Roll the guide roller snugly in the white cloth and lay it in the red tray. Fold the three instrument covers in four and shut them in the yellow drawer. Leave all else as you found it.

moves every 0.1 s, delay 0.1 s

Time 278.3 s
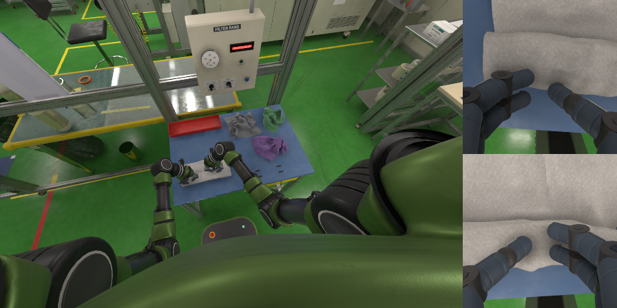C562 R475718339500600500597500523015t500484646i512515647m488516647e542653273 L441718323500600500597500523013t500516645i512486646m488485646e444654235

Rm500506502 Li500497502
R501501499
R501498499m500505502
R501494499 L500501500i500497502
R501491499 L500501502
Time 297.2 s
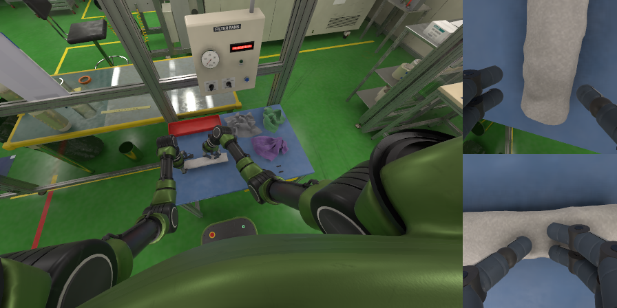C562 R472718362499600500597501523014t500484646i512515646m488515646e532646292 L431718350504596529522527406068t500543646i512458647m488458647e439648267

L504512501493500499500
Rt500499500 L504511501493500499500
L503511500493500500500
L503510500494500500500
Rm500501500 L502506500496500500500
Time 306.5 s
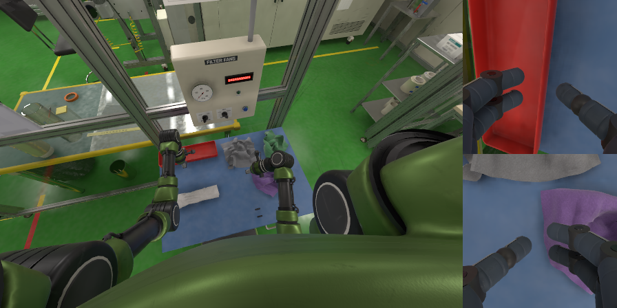C562 R532700331494597525597500523015t500484645i512515646m488515646e551651234 L432709354497595532521532408029t500524645i512477647m488477647e440648266

hold
hold
hold
hold
hold
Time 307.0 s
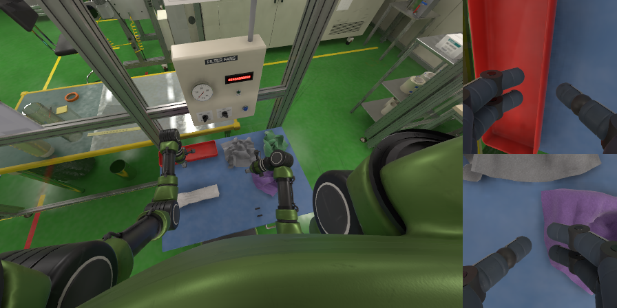C562 R532700331494597525597500523015t500484645i512515646m488515646e551651234 L432710354497595532522532408029t500524645i512477647m488477647e440648266

hold
hold
hold
hold
R500498499 L500498499
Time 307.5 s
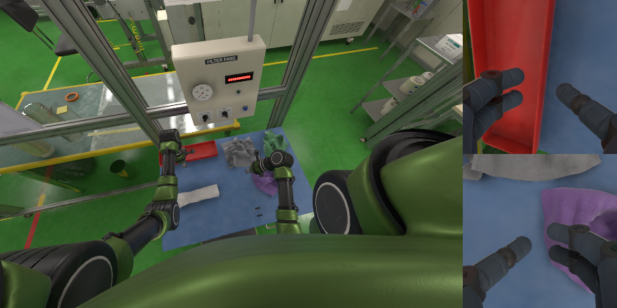C562 R532700331494597525597500523015t500484645i512515646m488515646e551651235 L432710354497595532522532408029t500524645i512477647m488477647e440648267

R500491499e500492500 L500491499e500492500
R500482498e500483500 L500482498e500483500
R500474499e500475501 L500474499e500475501
R500474499e500473501 L500473499e500472501
R500479499e500477501 L500478499e500477501
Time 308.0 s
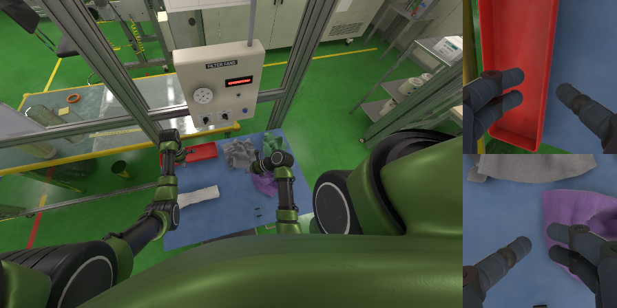C562 R532699331494597525597500523015t500484645i512515646m488515646e551651235 L432709354497595532522532408029t500524645i512477647m488477647e440648267

R500488499
hold
hold
L501499497t500501500i500499500m500499500
L501499485502500500500t500509500i500491500m500491500
L502500472504500501500t500518500i500482500m500483500
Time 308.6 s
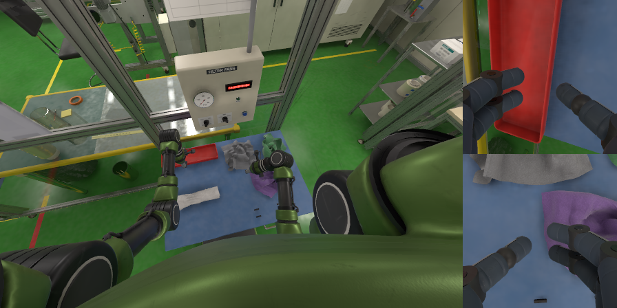C562 R531700331494597525597500523015t500484645i512515646m488515646e551651235 L432709354497595532522532408030t500524645i512477647m488477647e440648265

L503501461505500501500t500521500i500479500m500479500
L503501457506500501500
L503501456506500501500
L503501456506500501500
R500499500 L503501457505500501500
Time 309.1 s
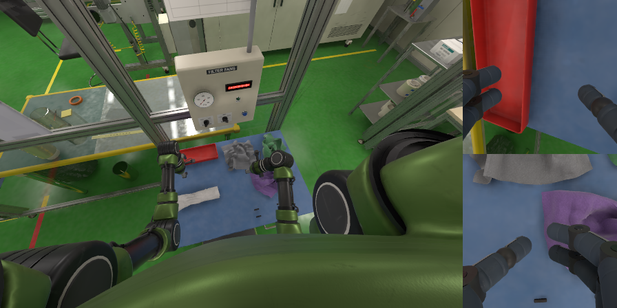C562 R531700331494597525597500523015t500484645i512515646m488515646e551651235 L433710339496592539521539411073t500546646i512456647m488455647e443653245

L503501457505500501500
L503502457505500501500
L502503457
L502504457501500500500
L501506458498500499500
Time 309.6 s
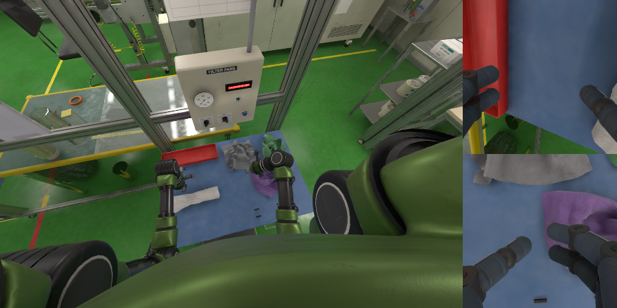C562 R531700331494597525597500523015t500484645i512515646m488515646e551651235 L434711321494589545520545413074t500546646i512455647m488455647e445654224

L501508458496500499500
L500509459495500499500
L500509459494500499500
L500508461494500499500
L500505472
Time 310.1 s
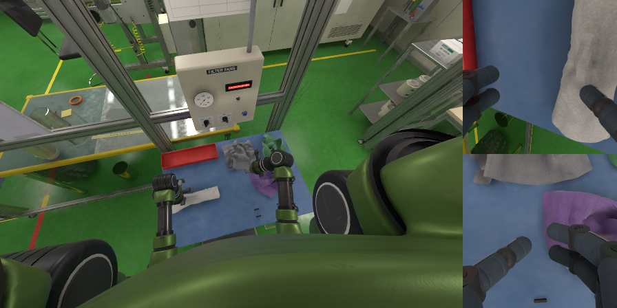C562 R531700331494597525597500523015t500484645i512515646m488515646e551651235 L434714304496592540521540411074t500546646i512455647m488455647e448652211

hold
L500501495
hold
hold
hold
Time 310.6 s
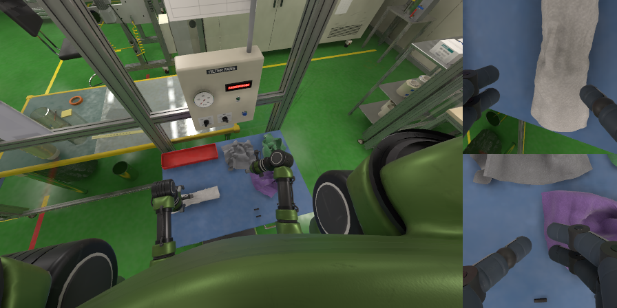C562 R531700331494597525597500523015t500484645i512515646m488515646e551651235 L434715299496593538521538410074t500546646i512455647m488455647e448651209

L506507501497500499500
L511515502494500498500
L515521504491500497500
L514523504491500497500
L512522504491500498500
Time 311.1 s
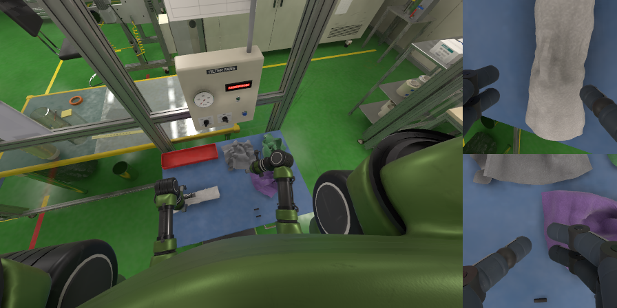C562 R531700331494597525597500523015t500484645i512515646m488515646e551651236 L438720300498595531522531407074t500546645i512455647m488455647e446652215

L510521502491499498500
L508519502491500498500
L505518501492500498500
L503518501492500499500
L501518501493500499500
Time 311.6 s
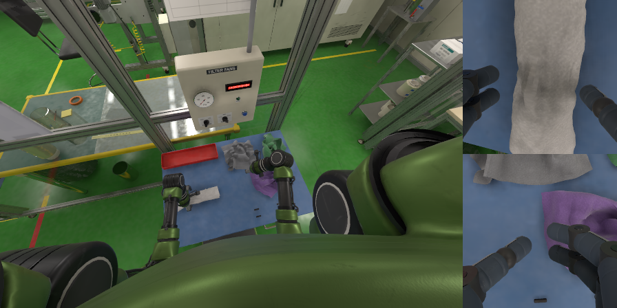C562 R531700331494597525597500523015t500484645i512515646m488515646e551651235 L441729300501598519523518404074t500546645i512455647m488455647e445654223

L501518500492500499500
L501516500493500499500
L501511500
hold
L500501499499500500500
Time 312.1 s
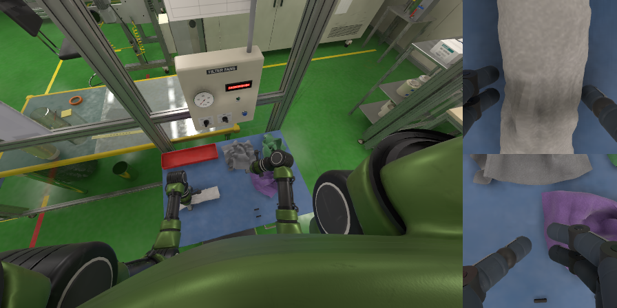C562 R531700331494597525597500523015t500484645i512515646m488515646e551651235 L442736301502600510523509403074t500546645i512455647m488455647e444654230

hold
hold
hold
Lt500492500i500508500m500508500
Lt500488500i500512500m500512500
Lt500488500i500512500m500512500
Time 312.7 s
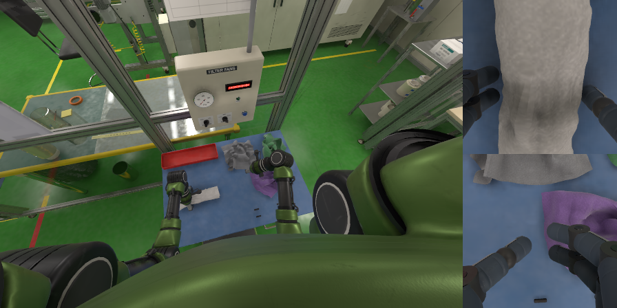C562 R531700331494597525597500523015t500484645i512515646m488515646e551651235 L442736301502600509523508403068t500543646i512458647m488458647e444654230

Lt500488500i500512500m500512500
Lt500488500i500512500m500512500
Lt500498500i500501500m500501500
Lt500486496i500512497m500511497
Lt500472489i500522493m500522493
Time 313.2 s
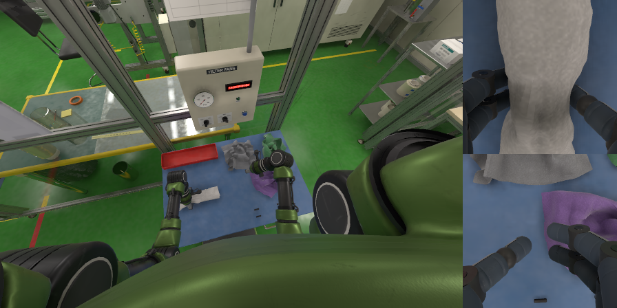C562 R531700331494597525597500523015t500484645i512515646m488515646e551651235 L442736301502600509523508403043t500530646i512470647m488471647e444654230

Lt500464484i500530490m500529490
Lt500465484
hold
hold
hold
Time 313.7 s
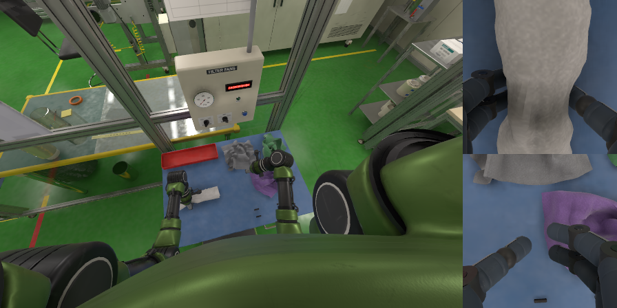C562 R531700331494597525597500523015t500484645i512515646m488515646e551651235 L442736300502600509523508403040t500528645i512470647m488471647e444654230

hold
hold
hold
Li500528490
hold
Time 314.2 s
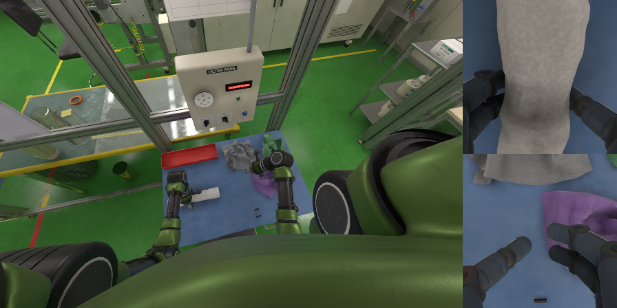C562 R531700331494597525597500523015t500484645i512515646m488515646e551651235 L442736300502600509523508403034t500524644i512473646m488473646e444654230

hold
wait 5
L500496499501500500500
L500494499
L500493499502500501500
L500492499502500501500
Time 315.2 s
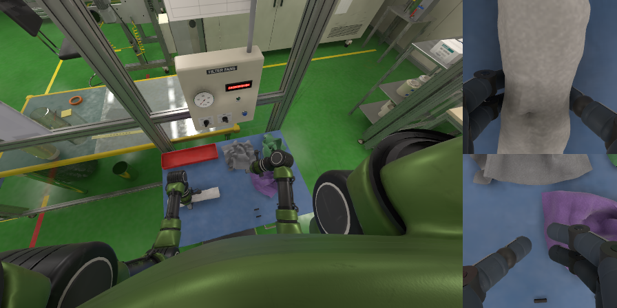C562 R531700331494597525597500523015t500484645i512515646m488515646e551651235 L442735300502600510523509403034t500524644i512473646m488473646e444654229

L500492499503500501500
L500491499
L501491499502500500500
L501491499502500500500
L500492499502500500500
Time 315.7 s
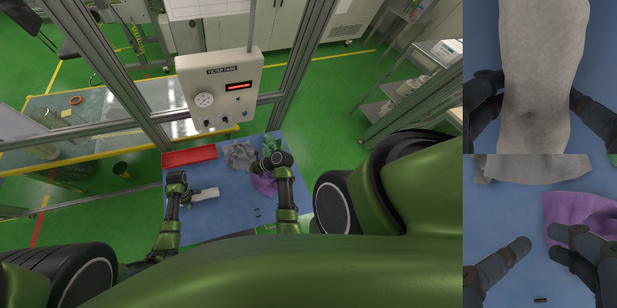C562 R531700331494597525597500523015t500484645i512515646m488515646e551651235 L442732301501599513523512403034t500524643i512473646m488473646e445654227

L500492500503500501500
L500492500
L500493500502500501500
L500494499
L500496499501500500500
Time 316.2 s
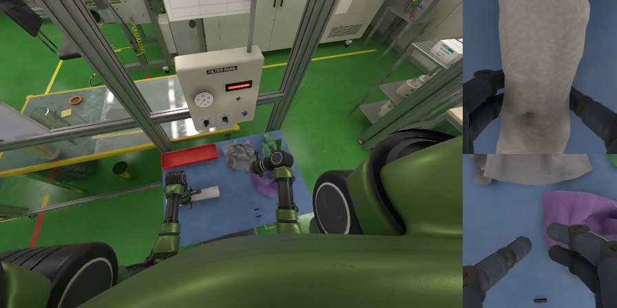C562 R531700331494597525597500523015t500484645i512515646m488515646e551651235 L441730301500599516523515404034t500524643i512473646m488473646e445654225

hold
hold
hold
hold
hold
